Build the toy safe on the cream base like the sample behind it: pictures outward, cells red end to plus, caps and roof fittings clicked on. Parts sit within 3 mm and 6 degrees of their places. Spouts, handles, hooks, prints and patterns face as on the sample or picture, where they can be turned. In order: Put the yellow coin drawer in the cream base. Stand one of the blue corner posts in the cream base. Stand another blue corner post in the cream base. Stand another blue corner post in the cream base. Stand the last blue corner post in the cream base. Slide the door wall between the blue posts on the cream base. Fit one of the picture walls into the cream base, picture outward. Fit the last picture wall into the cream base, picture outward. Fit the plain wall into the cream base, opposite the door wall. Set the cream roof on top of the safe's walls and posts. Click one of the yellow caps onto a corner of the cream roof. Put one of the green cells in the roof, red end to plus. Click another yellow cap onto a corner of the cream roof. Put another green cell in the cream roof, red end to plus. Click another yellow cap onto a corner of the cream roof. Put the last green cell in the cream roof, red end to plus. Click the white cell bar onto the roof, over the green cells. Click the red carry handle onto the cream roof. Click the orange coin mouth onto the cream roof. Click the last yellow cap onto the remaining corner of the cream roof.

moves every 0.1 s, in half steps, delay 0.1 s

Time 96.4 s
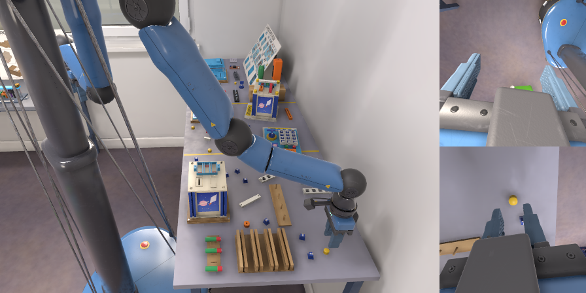C536 R583693398500600500502500400032e509611416 L346661566500600500565500424094e395624507

R500528500
R502544501
R502554501
R500550500
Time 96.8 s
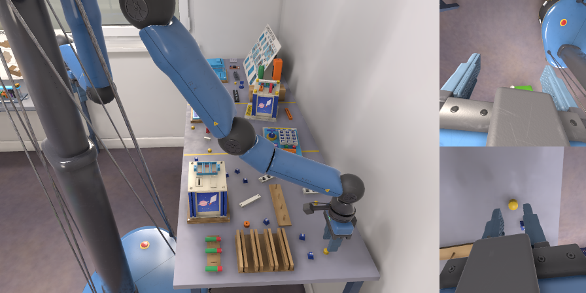C536 R583699398500600500502500400032e511609415 L346661565500600500565500424094e395624507

R500532500
R500516500500500500468
R500508500
hold
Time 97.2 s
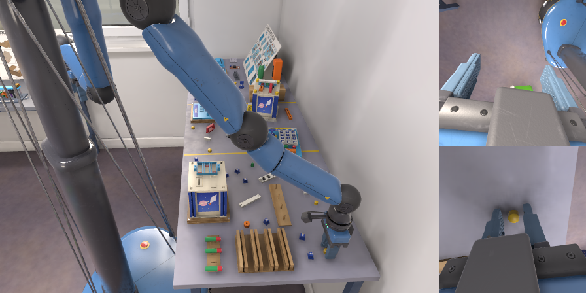C536 R583707398499600500502500400032e519604414 L346661565500600500565500424094e395624507

hold
hold
hold
hold
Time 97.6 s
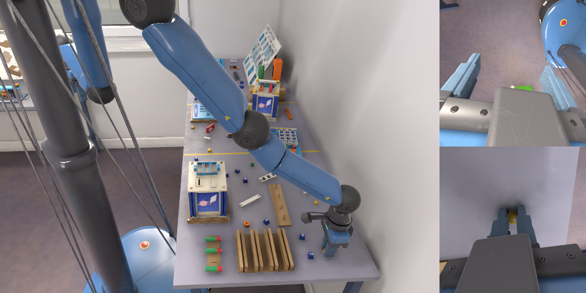C536 R583707398500600500502500400016e519604414 L346661566500600500565500424094e395624507

hold
hold
hold
R500498500
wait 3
R497478501
R494456504
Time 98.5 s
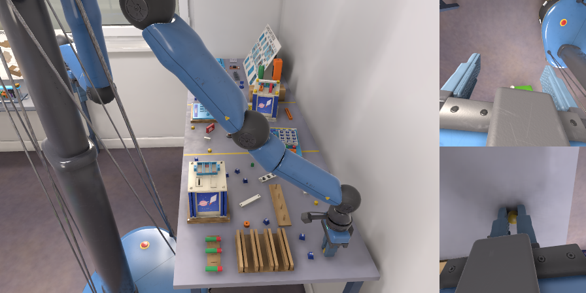C536 R583707398500600500502500400016e519604414 L346661565500600500565500424094e395624507

R477446517
R463444529
R451446539500498500500
R435448552
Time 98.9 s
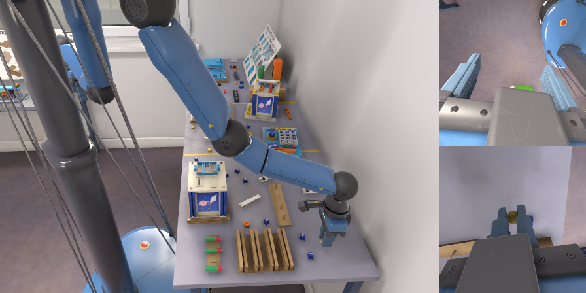C536 R578694402500600500502500400016e500616420 L346661565500600500565500424094e395624507

R419452566
R412456574
R410460575
R408464574
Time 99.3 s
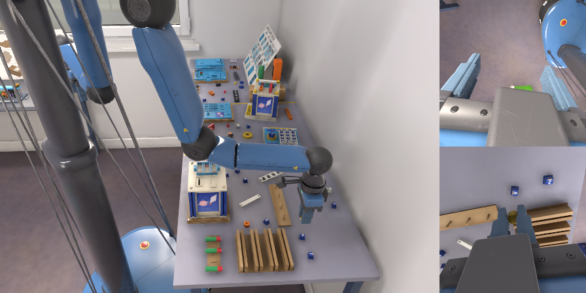C536 R563685415501600500502500400016e483622425 L346661565500600500565500424094e395624507

R407466576
R407468576
R408468574502498501500
R408468574
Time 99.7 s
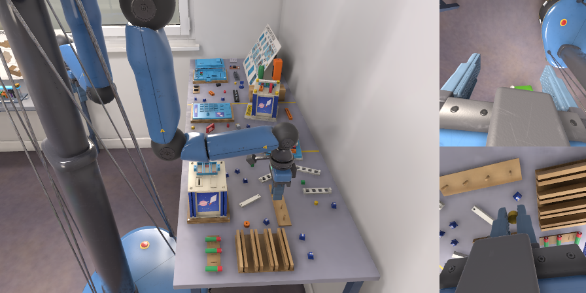C536 R540676433501600499503499400016e458624427 L346661566500600500565500424094e395624507

R407470576
R407470576
R408468574
R411470571
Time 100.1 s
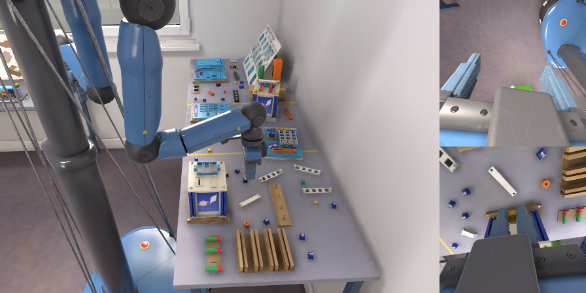C536 R522670448501600500503500400016e447622422 L346661566500600500565500424094e395624507

R418472565
R436480551
R459488534
R481494516
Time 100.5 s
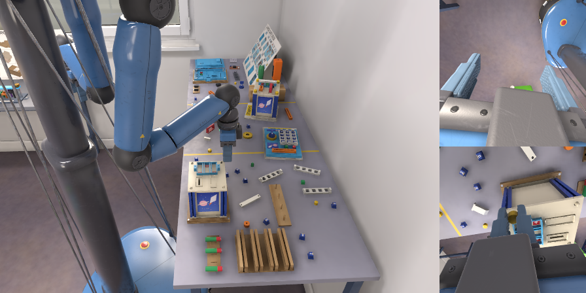C536 R505664461501600500503500400016e444621412 L346661565500600500565500424094e395624507

R494498504
hold
hold
R500514500
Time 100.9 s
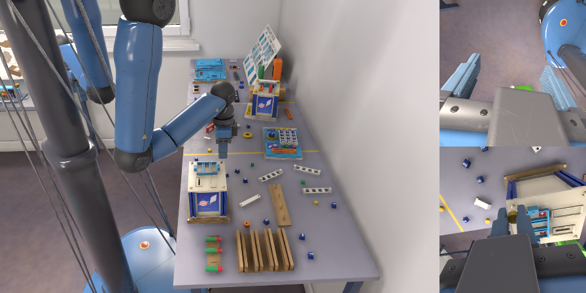C536 R503663463500600500503500400016e444621410 L346661566500600500565500424094e395624507

R499528502499498502500
R500528500
R500522500
R500520500
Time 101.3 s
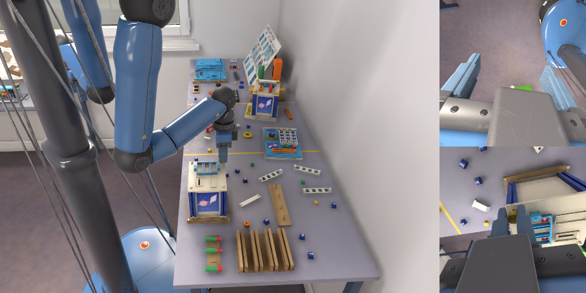C536 R503669463499600500504500400016e444620410 L346661566500600500565500424094e395624507

R500518500
R500520500
R498522499
R498522499500500500500
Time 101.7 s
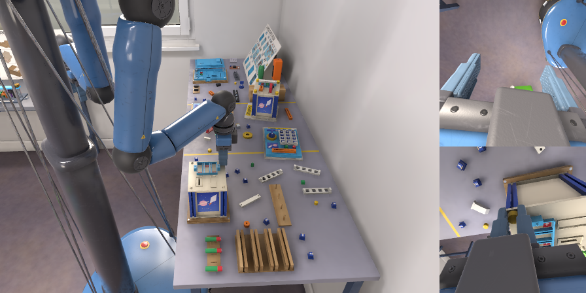C536 R503671463500600500504500400016e444620410 L345661565500600500565500424094e395624507

hold
hold
R498512499
R498504499499500502510
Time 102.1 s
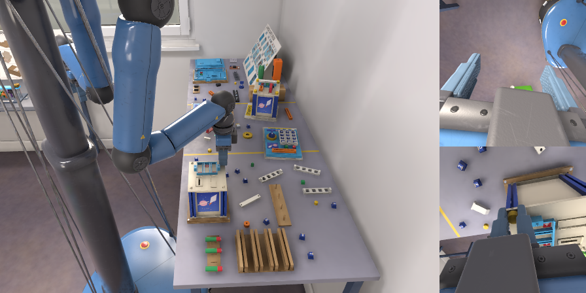C536 R503671463500600500504500400016e444620410 L345661565500600500565500424094e395624507

R498502499500500500508
R498500499500500500500
hold
R500498500
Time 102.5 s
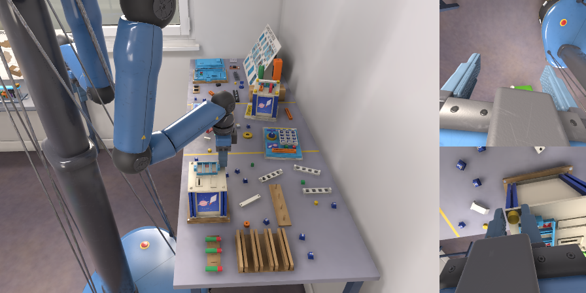C536 R502671463500600500504500400024e444620410 L346661566500600500565500424094e395624507

hold
hold
hold
hold
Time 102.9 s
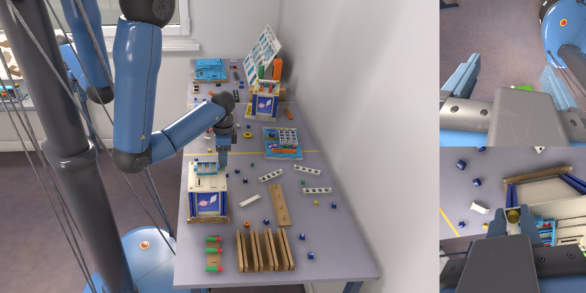C536 R502671463500600500504500400024e444620410 L346661566500600500565500424094e395624507

hold
R500482500
R503466499500496500538
R515458489500480500500
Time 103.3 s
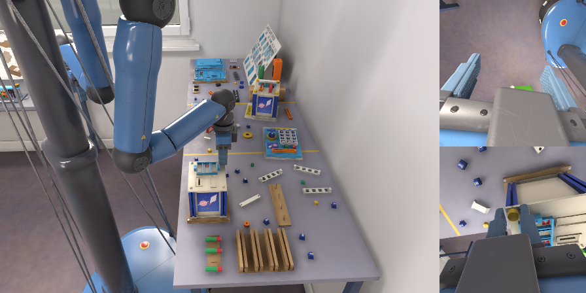C536 R503667463500600500505500400024e444620410 L346661565500600500565500424094e395624507

R529458475500462500500
R547474454500448500500
R564494439500438500500
R571514426498432499500
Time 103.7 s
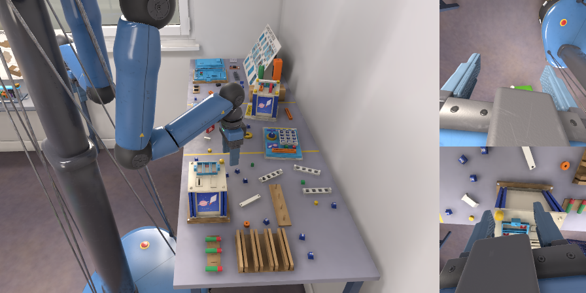C536 R511662456500600501536501407062e444621415 L346661566500600500565500424094e395624507

R575530420498432499500
R576540413498434499500
R575546411498432499500
R572552407498432499500
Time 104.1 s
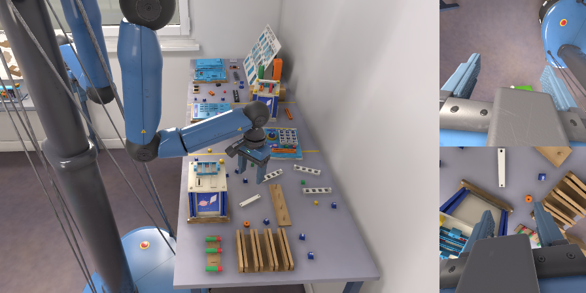C536 R527668438499600501577501436062e448623424 L346661566500600500565500424094e395624507

R568554406499432497500
R560554403499430497500
R552556398498428499500
R544556397498428499500
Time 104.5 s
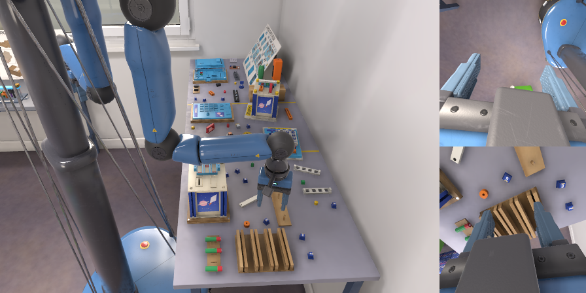C536 R542682414499600501600501491062e464624427 L346661566500600500565500424094e395624507

R536554398499428497500
R526544414499440497500
R519532439496458499500
R512518464496474499500
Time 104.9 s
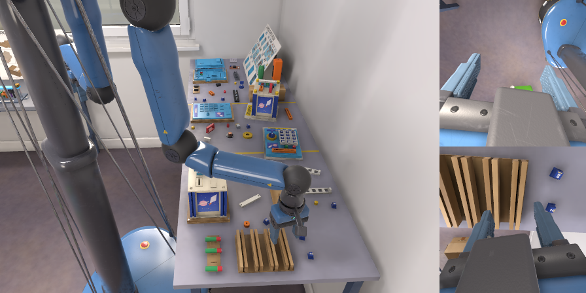C536 R548691397500600501595500532062e473623424 L346661565500600500565500424094e395624507

R505506487
hold
R499500502
hold
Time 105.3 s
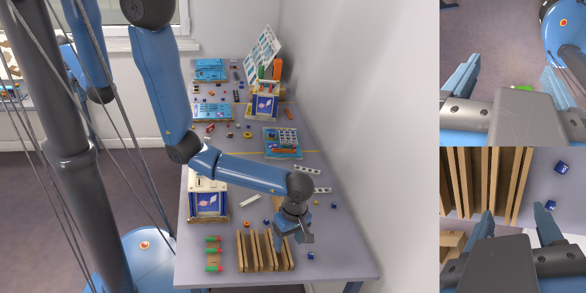C536 R549692394500600500592500539062e475623422 L346661566500600500565500424094e395624507

hold
hold
R503500499
hold
R500500500
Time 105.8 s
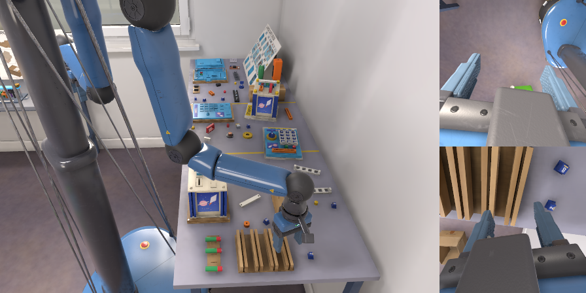C536 R549692394500600500592500539062e475623423 L346661565500600500565500424094e395624507

hold
hold
B500501499
B500507490
B501518475
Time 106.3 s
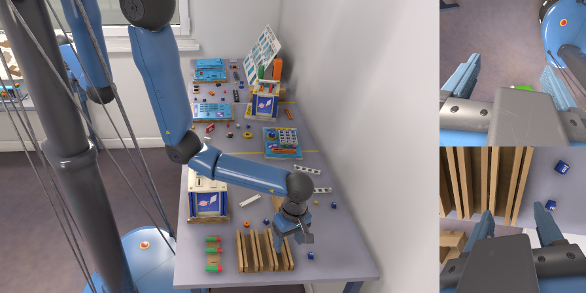C536 R549693393500600500592500538062e475623423 L346661566500600500564500423094e395624507

B502530459
R495494507500500500500 B503539447
B504545438
R498496506 B505549433
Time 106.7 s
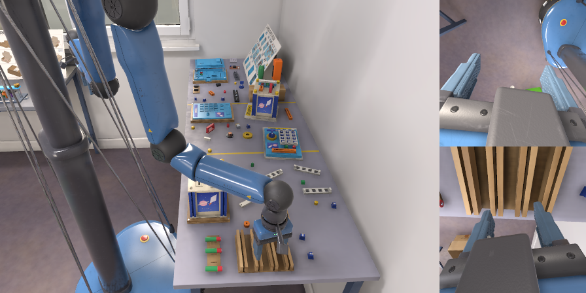C536 R528692386500600500597500523062e460623427 L355661589500600500551500414094e395624523

B505549432
B504544437
B503537446
B502528459
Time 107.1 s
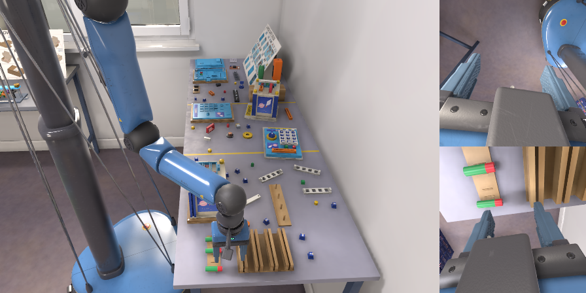C536 R504692383500600500600500506062e446623433 L369661613500600500535500406094e396624539

B502518473
hold
hold
hold
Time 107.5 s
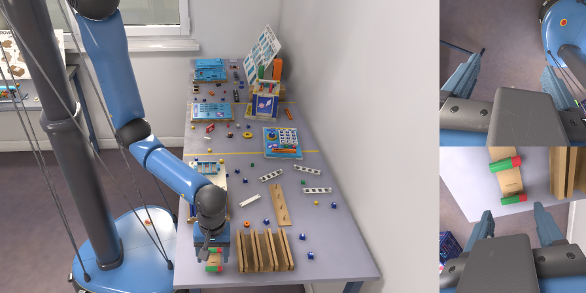C536 R495692382500600500600500499062e438623438 L376661621500600500529500404094e399624547

hold
hold
hold
hold
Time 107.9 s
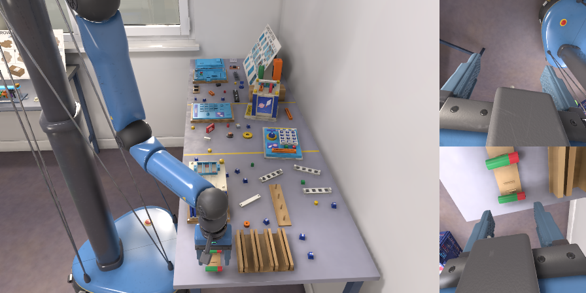C536 R495693381500600500600500499062e439623437 L376660619500600500529500404094e399624546

hold
hold
hold
R500516500
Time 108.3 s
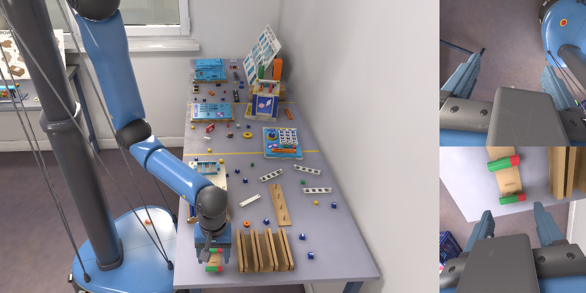C536 R495693382500600500600500499062e439623437 L376661620500600500529500404094e398624546

R499532502
R501540503
R501542503500498500500
R499532502
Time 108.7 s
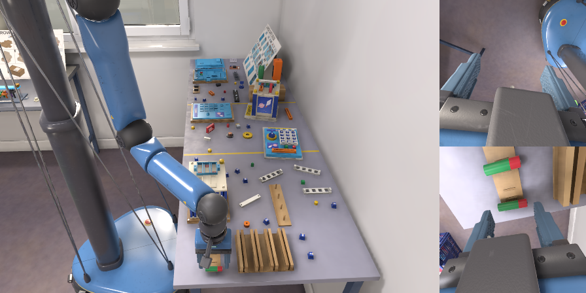C536 R496700382500600500600500499062e440623436 L376661620500600500529500404094e398624546

R500520500500500500474
R501510498
hold
R500500500
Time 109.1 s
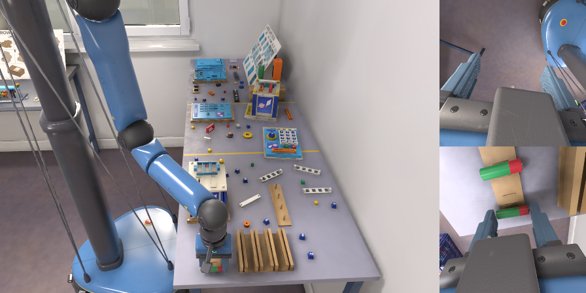C536 R496704382500600500600500500049e441623435 L376661620500600500529500404094e398624546

hold
hold
hold
hold
R498486499
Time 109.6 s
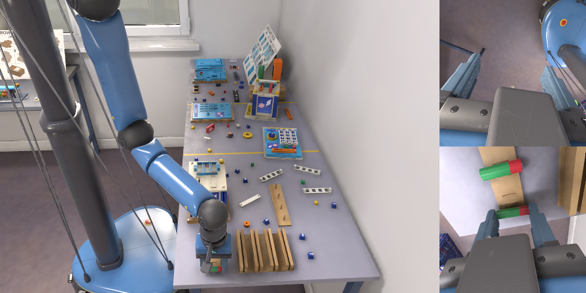C536 R496704382500600500600500500048e441623435 L376661620500600500529500404094e398624546

R498472499
R500468500
R499470502
R499482502
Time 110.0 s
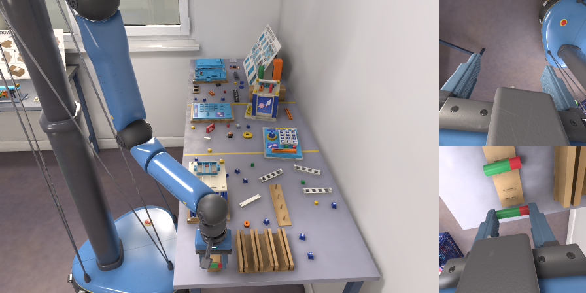C536 R495698382500600500600500500048e440623436 L376661620500600500529500404094e398624546

hold
hold
R501500498
B500501500
B500502500
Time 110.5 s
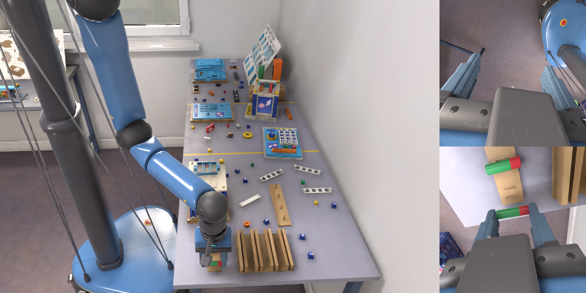C536 R495697382500600500600500500048e439623437 L376661620500600500529500404094e398624546

hold
hold
hold
hold
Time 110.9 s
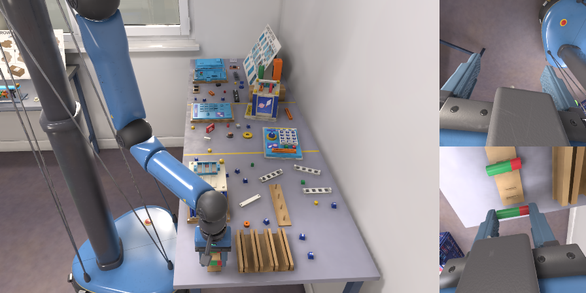C536 R495697383500600500600500500048e439623437 L376661621500600500529500404094e398624547

R500478511500510500500
R499452530500522500500
R500428556500540500500
R499416581500556500500
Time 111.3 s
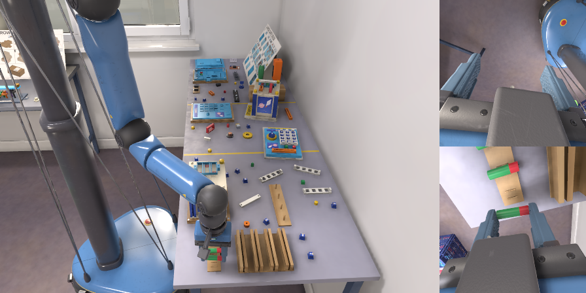C536 R495690387500600500599500488048e435624442 L376661620500600500529500404094e398624547

R501416599500568500500
R501422610502574501500
R500430613502574501500
R501436616503570499500
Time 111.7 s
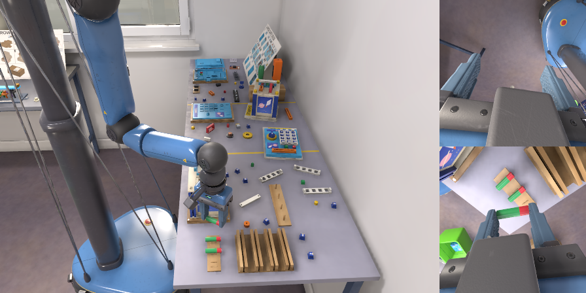C536 R495674406500600499584500446048e428624448 L376661621500600500529500404094e398624547

R500448618503568499500
R499460621502568501500
R500478624502568501500
R501494622503566499500
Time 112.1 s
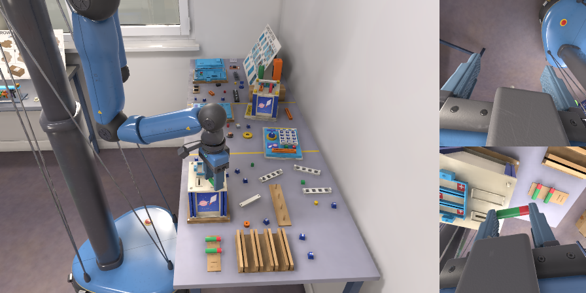C536 R495661435500600499539499408048e419623448 L376661620500600500529500404094e398624547

R501506599503554499500
R500514568502536501500
R501512537502520501500
R501506513
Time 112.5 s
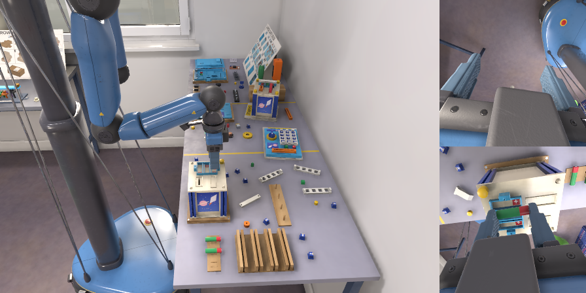C536 R495662453500600499507499400048e418623446 L376661621500600500529500404094e398624547

hold
hold
R498510499
R496520499502500501500
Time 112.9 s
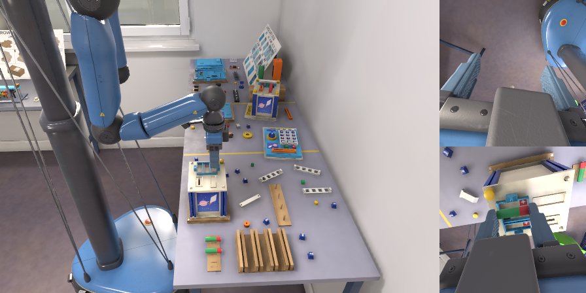C536 R495663455500600500504500400048e418623446 L376661620500600500529500404094e398624547

R498520499
R500518500
R500518500
R500516500
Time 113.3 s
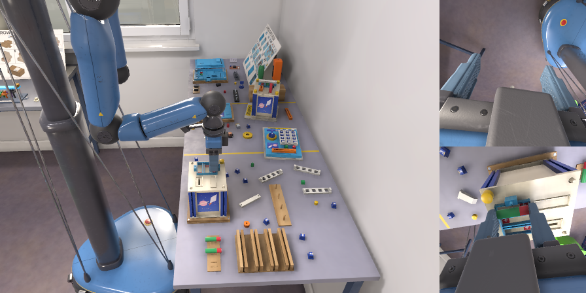C536 R495668455499600500504501400048e417623446 L376661621500600500529500404094e398624547

R500520500
R500524500
hold
R498522499
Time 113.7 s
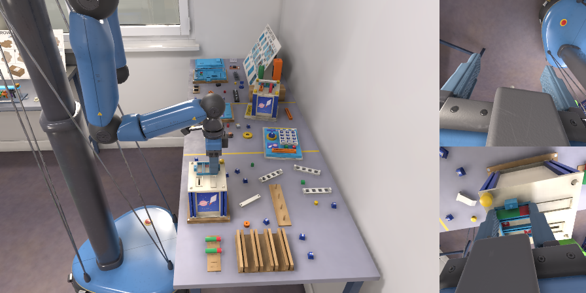C536 R495669455500600500504500400048e417623446 L375661621500600500529500404094e398624547

hold
hold
R498514499
R498504499502500501510
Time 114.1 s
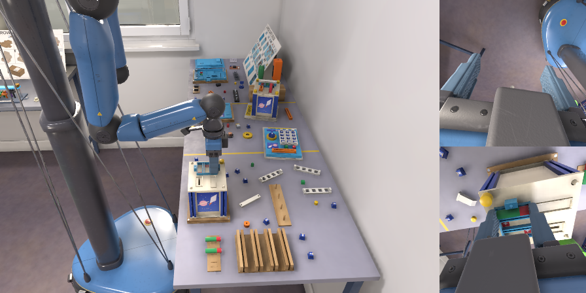C536 R495669455500600500504500400048e417623446 L375661621500600500529500404094e398624547

R498502499
hold
R498502499500500500500
hold
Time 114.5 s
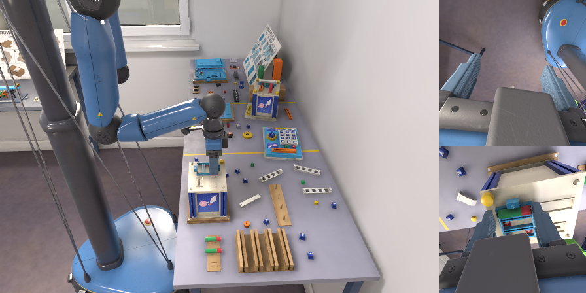C536 R495669455500600500504500400058e416623446 L376661621500600500529500404094e398624547

hold
R500500500
hold
hold
R499484502500500500474
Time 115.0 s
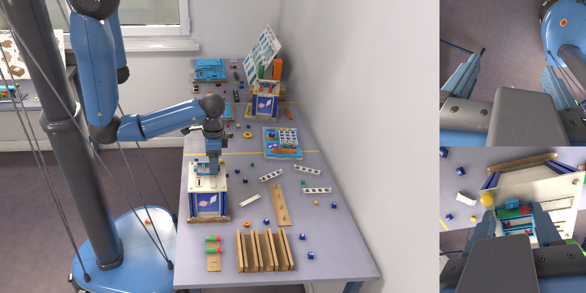C536 R495669455500600500504500400058e416623446 L376661621500600500529500404094e398624547

R497466507500504500500
R487460527500510500500
R474468552500514500500
R459498581500510500500
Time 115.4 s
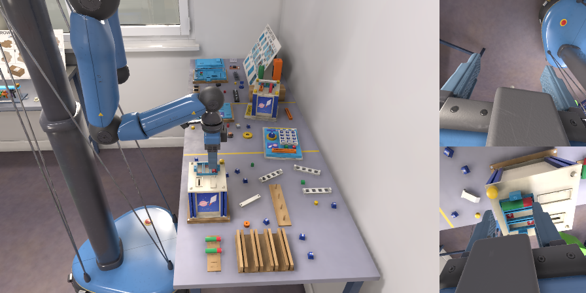C536 R494663458500600500500500400058e417623445 L376661620500600500529500404094e398624547

R447530600
R442562598502496501500
R441582587504492501500
R444598569504492501500
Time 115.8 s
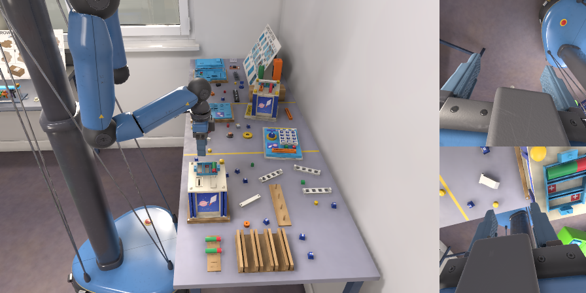C536 R483668477500600499497499400045e414622439 L376661621500600500529500404094e398624547

R450602554502494501500
R461586536502496501500
R473560522
R485530511
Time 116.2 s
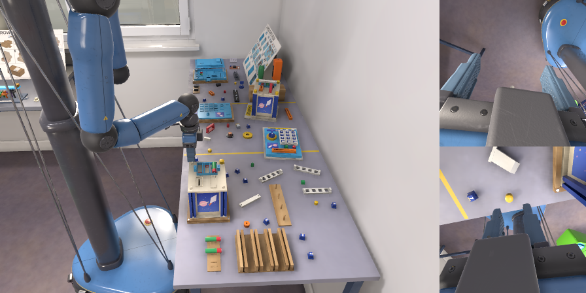C536 R472690490500600499501499400032e416622434 L376661620500600500529500404094e398624547

hold
R500502500
hold
R500504500
